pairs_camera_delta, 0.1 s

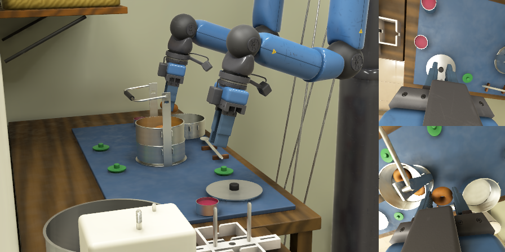R -61 -62 1725, -20 95 22, -10 -25 96, 50. L 65 31 1348, -23 96 17, -30 -24 92, 22. Base. Camera 523, -1 -97 -26

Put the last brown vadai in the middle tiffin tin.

R: position x=+11 y=-2 z=-34 rotation rx=+0.4 ry=+14.8 rz=-3.1 grip=-2 | L: position x=-1 y=+0 z=+0
